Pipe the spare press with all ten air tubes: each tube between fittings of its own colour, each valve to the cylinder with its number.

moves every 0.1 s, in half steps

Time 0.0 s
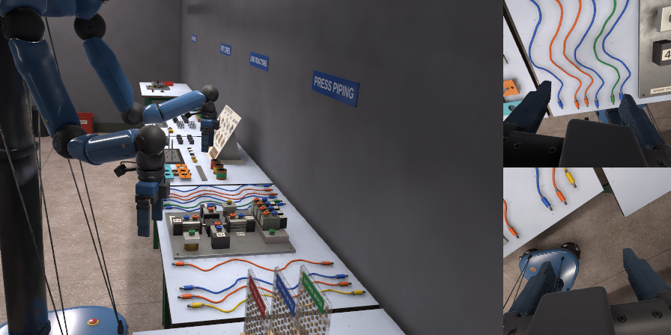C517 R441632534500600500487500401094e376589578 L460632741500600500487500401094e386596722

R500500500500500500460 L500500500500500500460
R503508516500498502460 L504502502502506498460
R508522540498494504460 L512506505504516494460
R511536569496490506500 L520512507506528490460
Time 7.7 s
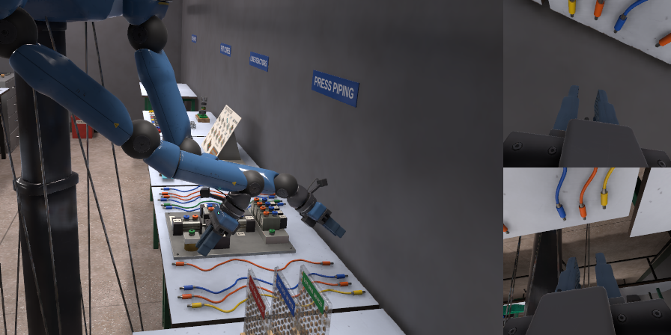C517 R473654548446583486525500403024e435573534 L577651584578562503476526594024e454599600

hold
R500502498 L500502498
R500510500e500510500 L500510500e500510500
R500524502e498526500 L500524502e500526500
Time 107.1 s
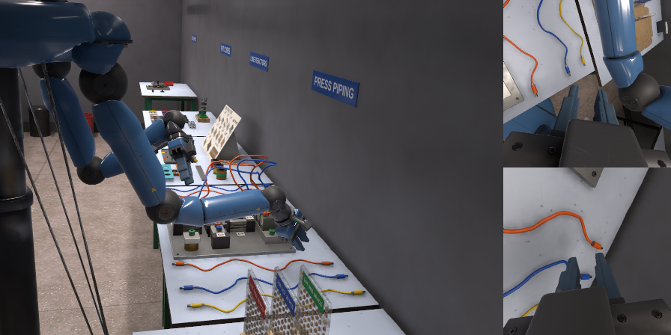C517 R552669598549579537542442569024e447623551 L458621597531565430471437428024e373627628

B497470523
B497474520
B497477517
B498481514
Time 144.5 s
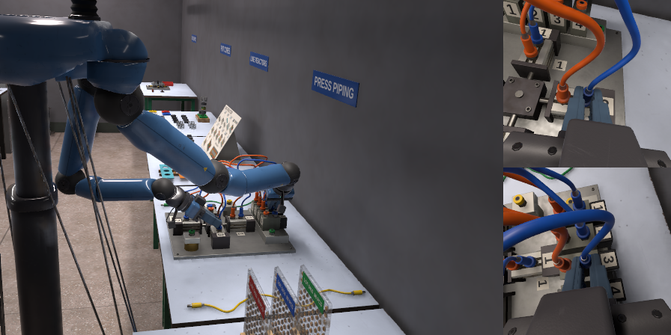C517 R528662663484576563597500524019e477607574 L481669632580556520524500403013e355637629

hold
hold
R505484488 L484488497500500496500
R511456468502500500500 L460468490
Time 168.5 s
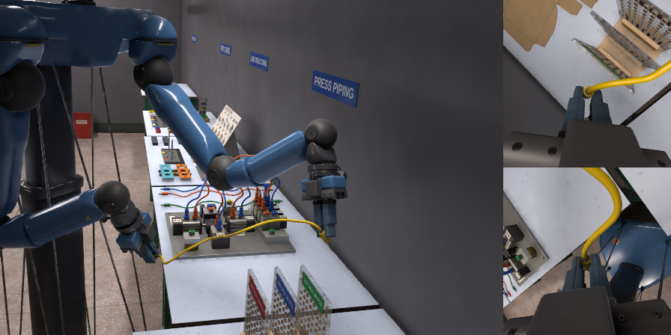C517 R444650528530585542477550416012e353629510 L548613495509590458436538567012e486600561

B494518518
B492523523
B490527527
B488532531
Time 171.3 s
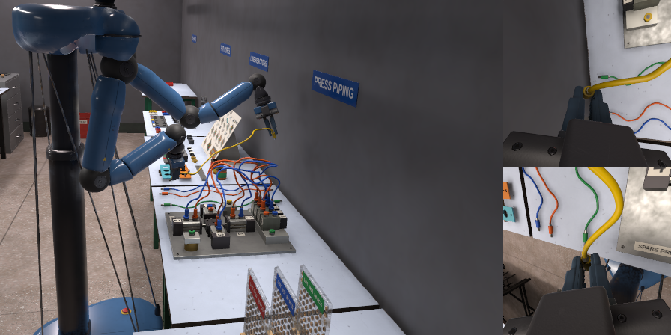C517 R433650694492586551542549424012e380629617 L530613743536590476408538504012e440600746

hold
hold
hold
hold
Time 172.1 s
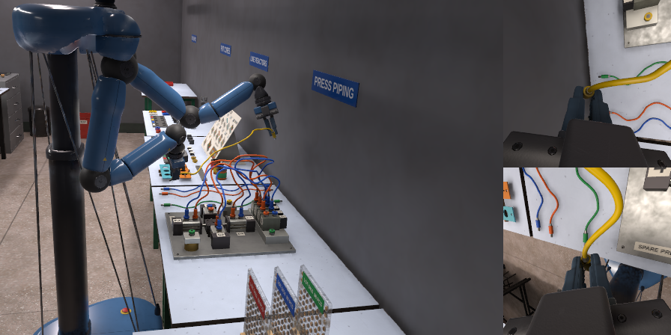C517 R433650694492586551542549424012e380629617 L530613743536590476408538504012e440600746

R520510493496510492500 L497516472492502504500
R543520486493522482500 L492534444482504509500
R569528485491530472500 L485550429475504515500
R591532488490532464500 L479562425471502517500
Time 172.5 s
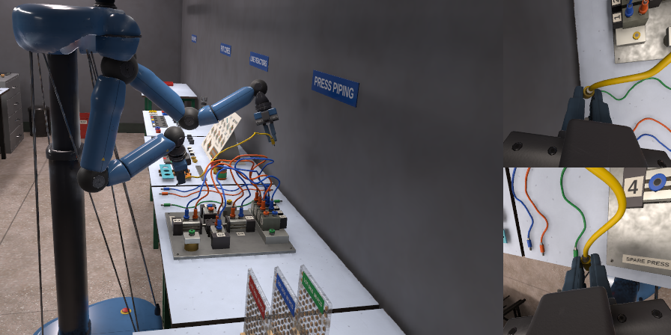C517 R442654691510588547537541416012e378628615 L528620733529589465405532502012e439601744

R600528492490528456500 L475570429473500517500
R604518494492524452500 L473572437475498519500
R602506496492518448500 L470572443475496519500
R600496502492512446500 L464574446477496519500
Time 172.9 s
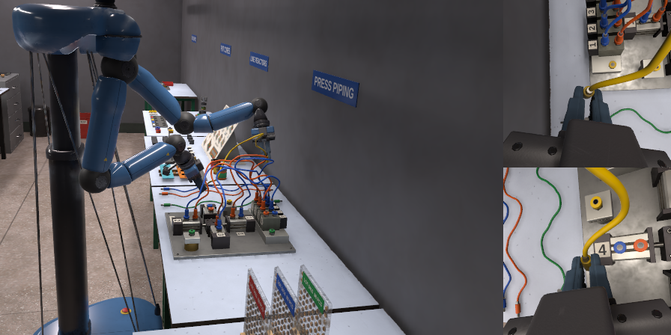C517 R464659690547581535532522408012e380628615 L522636718517584448402517495012e435606741

R592486510492504444500 L460574450479494519500
R581480516490500444500 L460576450479492519500
R563488519492496456500 L470582445483494515500
R547500520495494472500 L487584441492496510500
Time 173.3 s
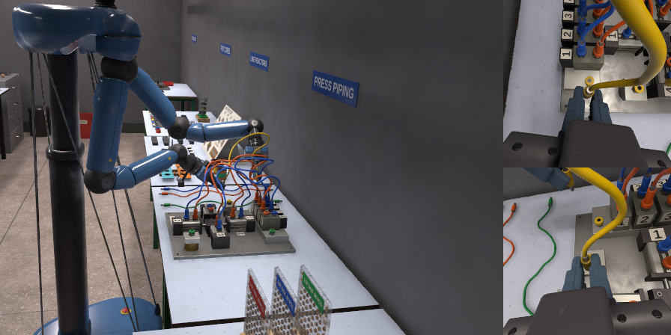C517 R482656692575559530536503407012e384629617 L514653706509577437401502489012e429611739

R531508515 L498570448
R518514509500500496500 L502552462500500500500
R508518502 L503536480
R502522500 L500526494500500500500
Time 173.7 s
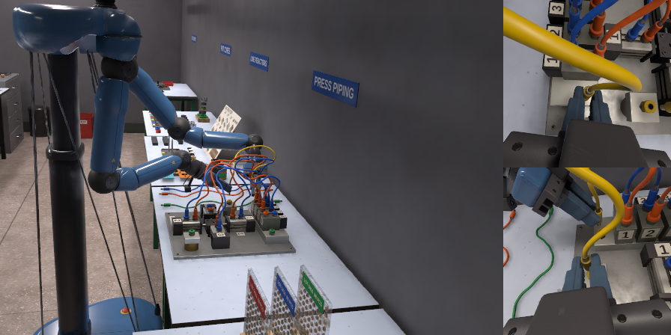C517 R487659694578555531537500407012e386630619 L514666698507577436401500489012e430610736

R498520500 L500520500
R498516502 L498516502
R500510500 L500508500
L500502500
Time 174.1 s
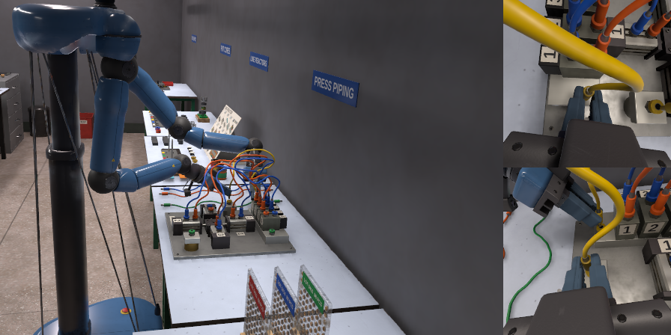C517 R487663694578555531537500407012e386630619 L514670698507577436401500488012e431610736

hold
hold
hold
hold
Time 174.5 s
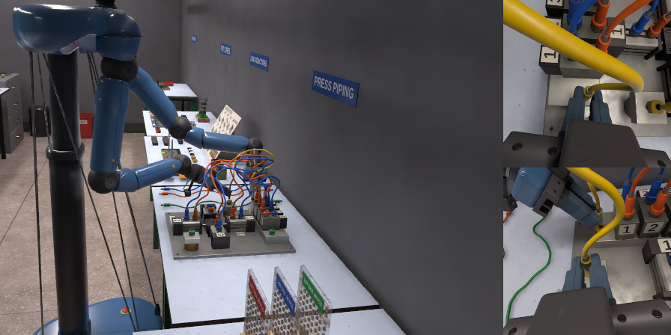C517 R487663694578555531537500407012e386630619 L514670698507577436401500489012e431610736

hold
R500502500 L500502498
R500506498 L500504496
R500508498500500502500 L500506496
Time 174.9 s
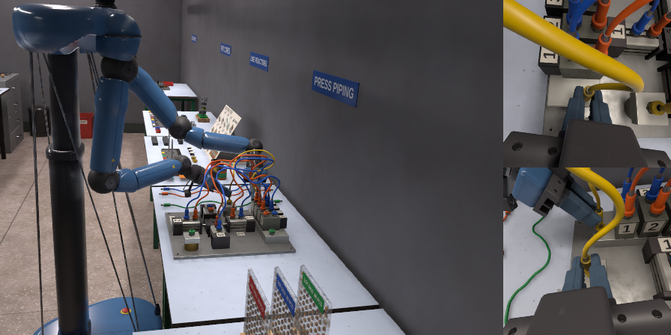C517 R487664694578555531537500407012e385630619 L514671697507577436401500489012e431609735

R500510500 L500508500
R500510500 L500510500
R498510500 L500510500502500500500
hold
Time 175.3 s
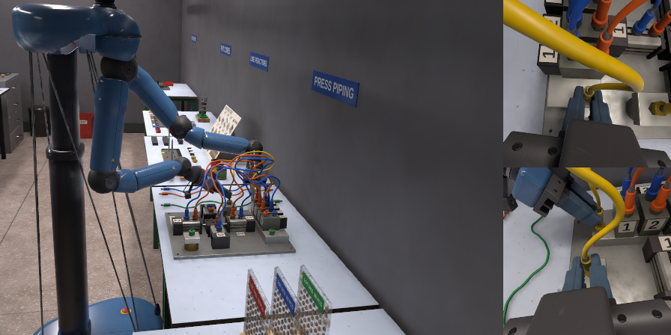C517 R487665694578555531537500407012e386630619 L514672697508577436401500489012e432609735

R498508500
hold
hold
R498514500498500504500 L500516502
R498522500498500506500 L500524502504500502500
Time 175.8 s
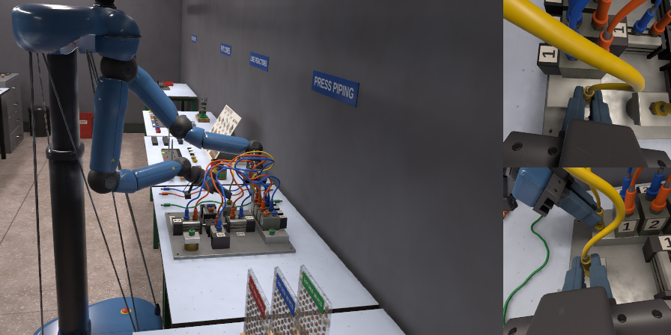C517 R487666694578555530537499407012e386630619 L514672697508577436401500489012e432608735

R498530500498500508500 L500530502
R498534500498500508500 L498534502508498502500
R498542500496500510500 L498542502508498502500
R498550500495498514500 L500548504508500502500
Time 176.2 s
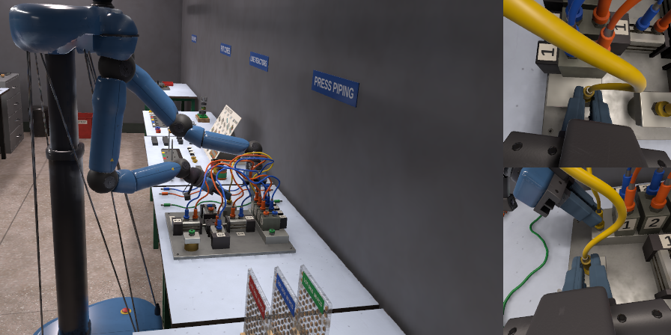C517 R487667694579554530536499407011e386630620 L514674697509577437401501488012e434607735

L500546504508500504500
hold
hold
R498550500495500516500 L500532502506500504500
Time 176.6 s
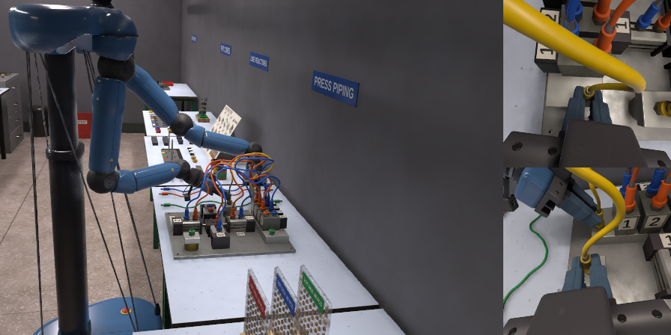C517 R487667694579554530537499407012e386630620 L514674697508577437401501489012e434606735

R498554500 L500526502504500504500
L500524502
hold
hold
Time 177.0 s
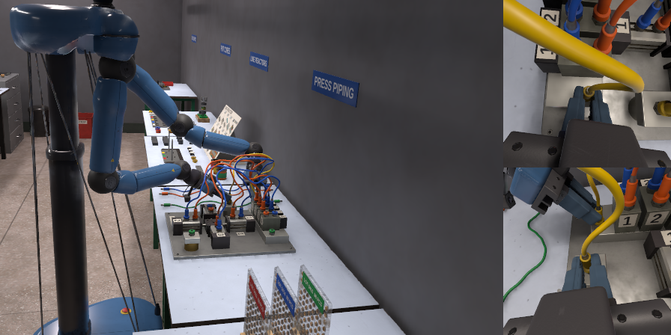C517 R487669694578555530536499407012e386630620 L514674697508577437401501489012e434607735

R498542500495498514500
hold
hold
R498526500498498510500 L500518502502500502500
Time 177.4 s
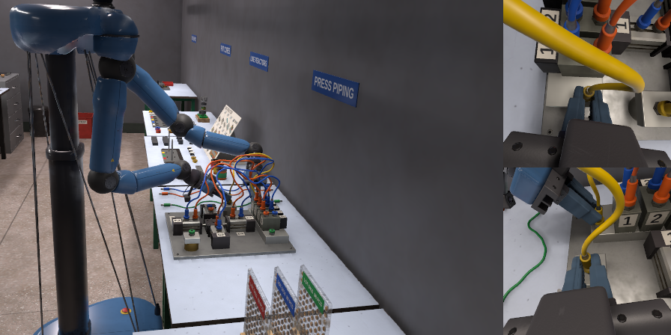C517 R487669694578555530536499407012e386630620 L514674697508577437401501489012e434607735

R500512500500498504500 L500510502
R500500502500500502500 L500500502500500502500
R500492502500500500500 L498492500498500500500
R500490502 L498490500
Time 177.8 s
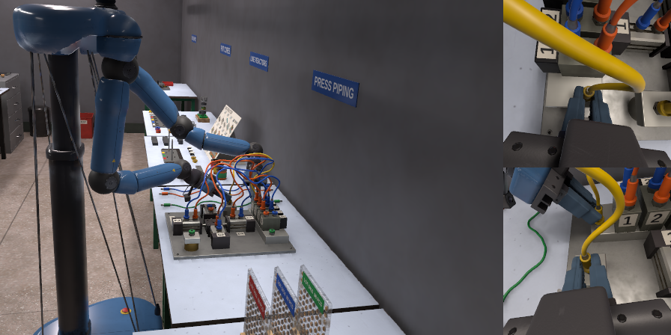C517 R487669694577556530537500407012e386630619 L514674697507576436401500489012e432609735

hold
R500490502502500496500
hold
hold
R496498500500500500500 L496496500500500500500
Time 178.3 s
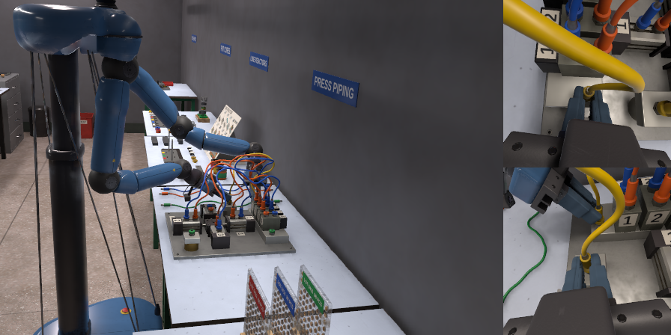C517 R487669694577556530537500407012e386630619 L514674697507577436401500489012e432609735

hold
hold
hold
R498498500 L498498500500500500500
hold
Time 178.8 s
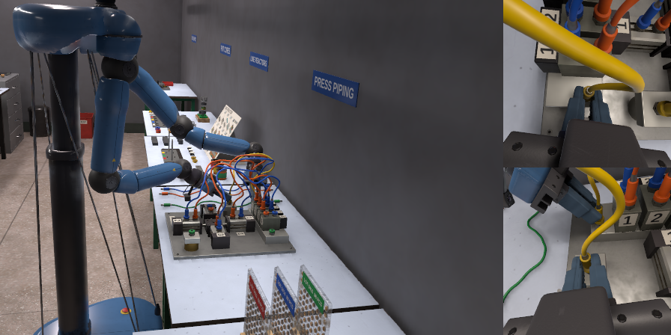C517 R487669694577557530537500407012e386630620 L514674697507577437401500489012e432608735

hold
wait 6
R498498500500500500512 L498498500500500500512
hold
hold
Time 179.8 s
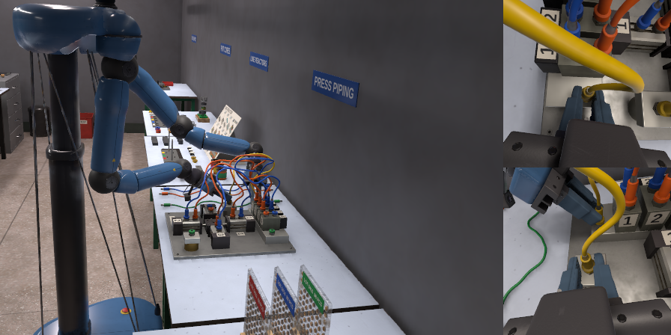C517 R487668694577556530537500407024e386630620 L514674697507577437401500489023e432608735

hold
hold
L500502500
R490492496502500498500 L500488508498500500500
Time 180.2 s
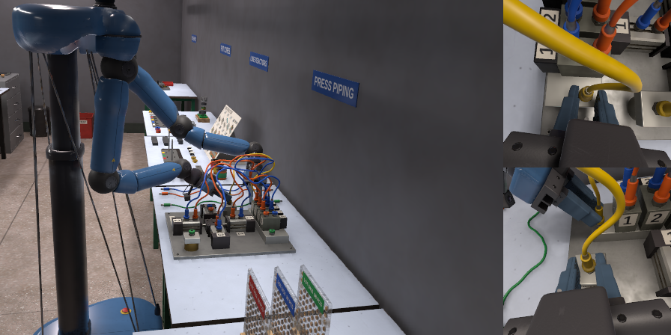C517 R487668694577556530536500407024e386630620 L514674697507577437401500489024e432608735

R469470487502500496500 L497460528496500500500
R443448476 L492434548
R423434469 L491412564
R415428466 L489404570
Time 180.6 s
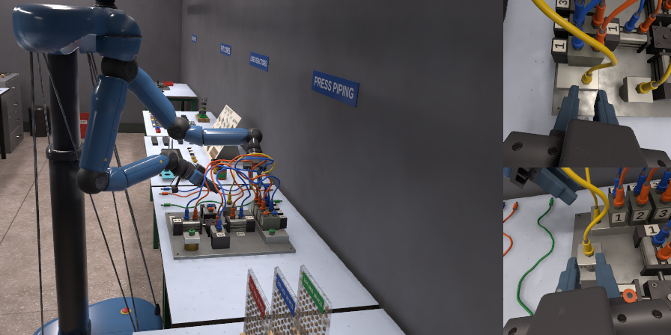C517 R473656689578555531537500407024e380627609 L513658709508576436401500488024e429611739

R417426464 L491404570
R435448467505506512500 L498428558504502494500
R465490474518518537500 L512474537513504485500
R483516485526526555500 L523510523519506479500
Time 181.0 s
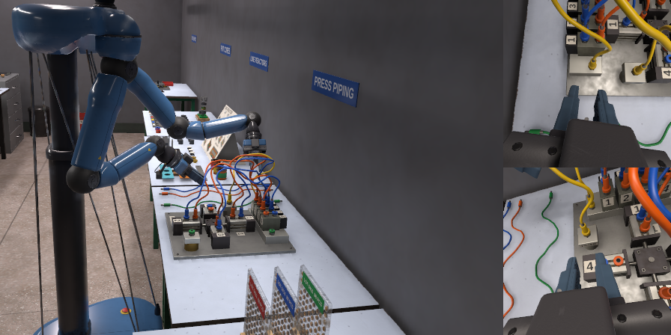C517 R461649682569566530527515405024e376623599 L514647720513579440401509491024e428612744

R482514501527522559500 L527520519521508475500
R477508521527514559500 L527518525525510471500
R478504539526506557500 L529514531529512469500
R487504560518496555500 L533512535532516465500
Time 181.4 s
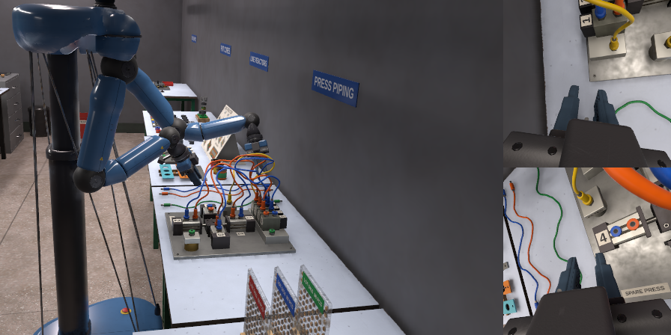C517 R457651688539583540506541409024e377627611 L520651726527585455405532503024e426613742

R501514578504484550500 L536514542538520462500
R511522579492478542500 L532516543540520464500
R513522561487482529500 L525514533535518473500
R510516536489488518500 L515508519525512483500
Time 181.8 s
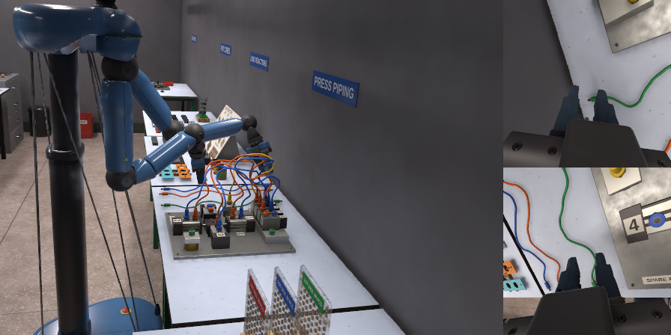C517 R459655703509592538506538408024e396631630 L527654733542586473418549528024e423615741

R503508514 L504504506512504493500
hold
hold
hold
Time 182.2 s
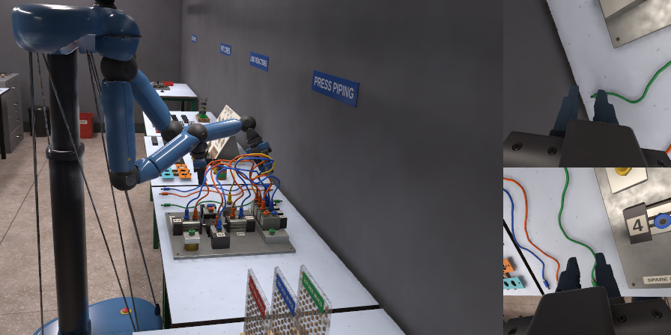C517 R459656704507592538507537408024e399631633 L527654734544586475419550530024e423616741

hold
hold
R502500502 L500502502
L500502502
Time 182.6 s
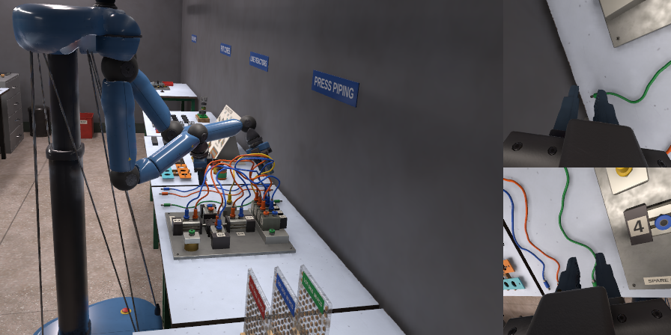C517 R460656704507592538507537407024e399631633 L527654734544586475419550530024e423616741

hold
hold
hold
B499502499
B496508494
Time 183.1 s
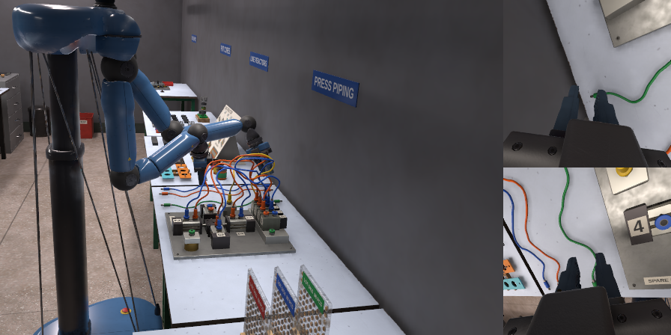C517 R460656704507592538507537408024e399631633 L527655734544586475419550530024e423616741

B492518486
B488528478
B484536473
B482540470
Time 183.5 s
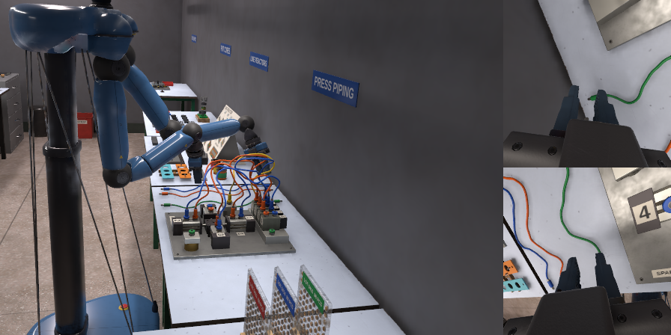C517 R454656708510592538501538407024e389631641 L523655733542587473421550535024e419616747

B483540470
B485536472
L504502498500500500500 B487529476
B491520483
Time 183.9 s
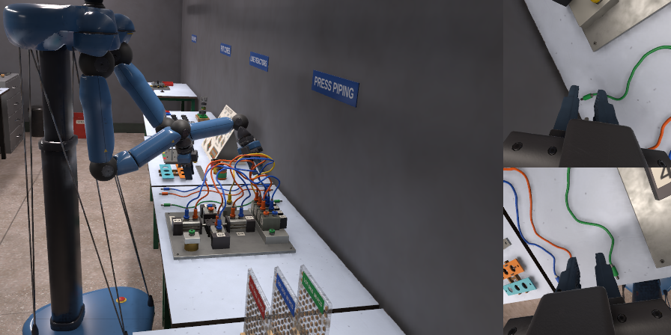C517 R445656716513592536493537407024e375631653 L516654735540586469424550541024e414616757

L502500494 B496510491
hold
hold
hold
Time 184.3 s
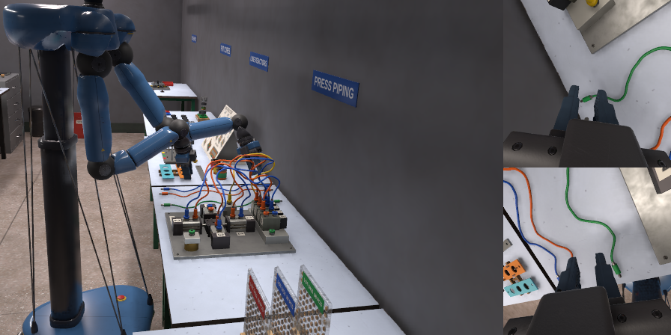C517 R444656716514592536492537408024e373631655 L516654734539586468425550543024e414616758

L500500500
hold
hold
hold
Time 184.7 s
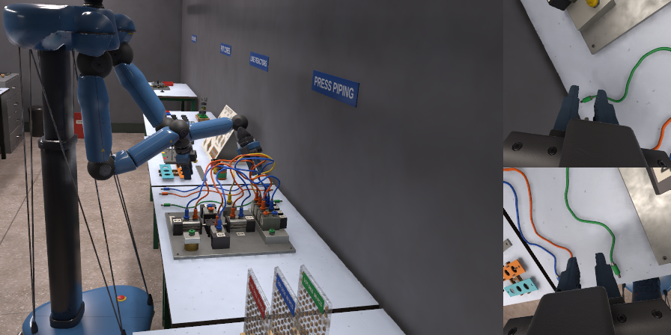C517 R444656716514592536492537408024e373631655 L516654734539586468425550543024e414616758

hold
hold
R503512512496496508500 L504504504512506491500
R505526524491492518500 L509508512527514479500
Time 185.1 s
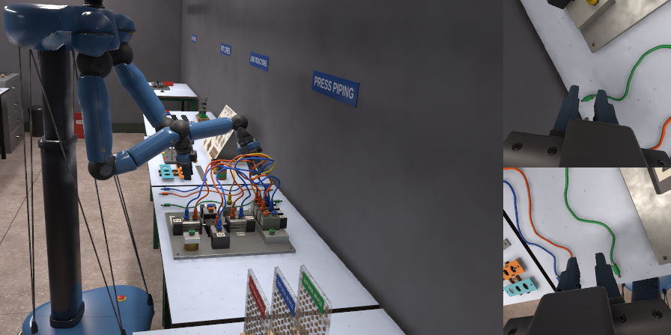C517 R444657717511593535492536407024e375631657 L516655735541586471427551546024e413616758

R507538530489490526500 L515512517539520472500
R507550532489490532500 L519514519550524466500
R499562532492490536500 L521510525554528464500
R489568534494490540500 L523502533553528468500
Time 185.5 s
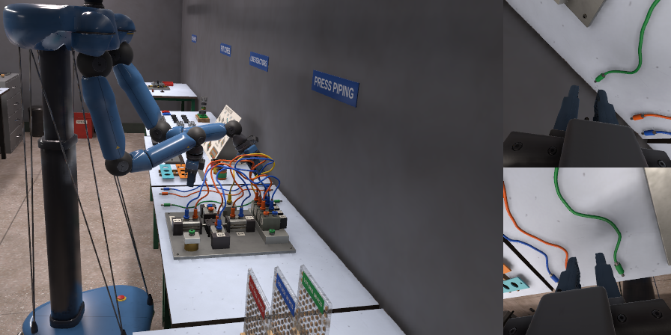C517 R445668724486595528492527404024e388629665 L520658739559580491450545574024e407620755

R478566545492486540500 L524496555541522478500
R469560559490482538500 L523494577527516485500
R461546568485476531500 L520492599508508494500
R453528574479470525500 L515488609492502502500
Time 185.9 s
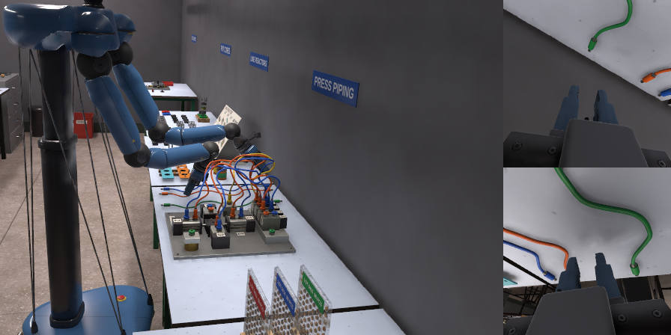C517 R439681736456588516499518402024e402622678 L525656755568574499466532588024e406620759

R445510572477468517500 L511482611482500503500
R441498564478468511500 L506478604476498503500
R448492548482472507500 L502476584478496501500
R461488530488478503500 L499478560484498501500
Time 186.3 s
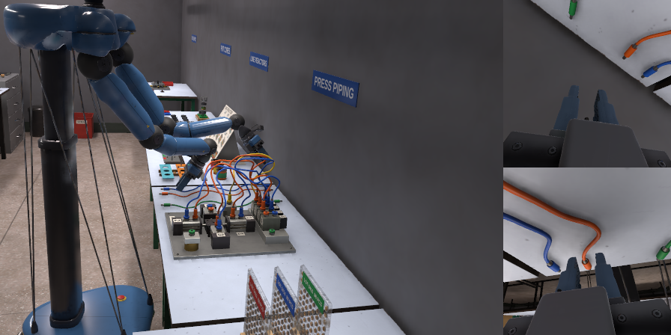C517 R427682751446584490522502402024e409610698 L528652778566574488464545582024e411617770

R477492513494488502500 L499486530492500500500
hold
L500500498
hold
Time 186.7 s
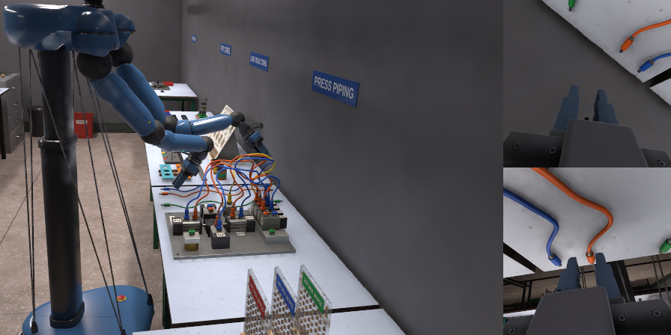C517 R425681752446583485527500404024e409607702 L528651782566574485464548580024e411617772

hold
hold
R498500502
L498498500
